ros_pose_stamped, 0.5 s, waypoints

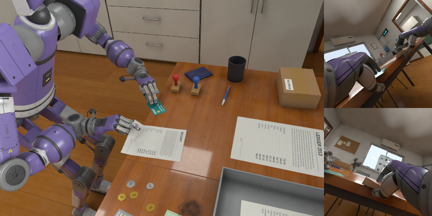R 387 -33 767, 80 22 -55, 58 -10 81, 14, tips 15 26 125, 16 68 125, 6 43 74, -10 40 66. L 385 155 748, 50 -53 -68, -48 49 -73, 38, tips 15 -20 125, 23 -73 125, 6 -72 125, -10 -40 66. Camera 751 -635 1465, -29 70 -65, 95 32 -7
right_pose: {position: {x: 0.3868, y: -0.0327, z: 0.7666}, orientation: {x: 0.617, y: 0.629, z: 0.410, w: 0.236}}
right_gripper: {position: 0.0143}
right_thumb: {thumb_x: 0.0151, thumb_y: 0.0262, thumb_z: 0.1245}
right_index: {index_x: 0.0156, index_y: 0.0675, index_z: 0.1254}
right_middle: {middle_x: 0.0062, middle_y: 0.0434, middle_z: 0.0740}
right_ring: {ring_x: -0.0100, ring_y: 0.0403, ring_z: 0.0659}
left_pose: {position: {x: 0.3848, y: 0.1553, z: 0.7481}, orientation: {x: -0.343, y: 0.851, z: -0.369, w: 0.148}}
left_gripper: {position: 0.0377}
left_thumb: {thumb_x: 0.0151, thumb_y: -0.0195, thumb_z: 0.1246}
left_index: {index_x: 0.0233, index_y: -0.0726, index_z: 0.1254}
left_middle: {middle_x: 0.0059, middle_y: -0.0719, middle_z: 0.1254}
left_ring: {ring_x: -0.0097, ring_y: -0.0400, ring_z: 0.0661}

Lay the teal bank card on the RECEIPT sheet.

right_pose: {position: {x: 0.3871, y: -0.0325, z: 0.7665}, orientation: {x: 0.617, y: 0.629, z: 0.410, w: 0.236}}
right_gripper: {position: 0.0145}
right_thumb: {thumb_x: 0.0152, thumb_y: 0.0260, thumb_z: 0.1246}
right_index: {index_x: 0.0154, index_y: 0.0678, index_z: 0.1254}
right_middle: {middle_x: 0.0062, middle_y: 0.0434, middle_z: 0.0738}
right_ring: {ring_x: -0.0100, ring_y: 0.0402, ring_z: 0.0660}
left_pose: {position: {x: 0.3864, y: 0.1527, z: 0.7543}, orientation: {x: -0.343, y: 0.851, z: -0.369, w: 0.148}}
left_gripper: {position: 0.0181}
left_thumb: {thumb_x: 0.0152, thumb_y: -0.0304, thumb_z: 0.1247}
left_index: {index_x: 0.0233, index_y: -0.0629, index_z: 0.1254}
left_middle: {middle_x: 0.0059, middle_y: -0.0622, middle_z: 0.1254}
left_ring: {ring_x: -0.0095, ring_y: -0.0400, ring_z: 0.0661}
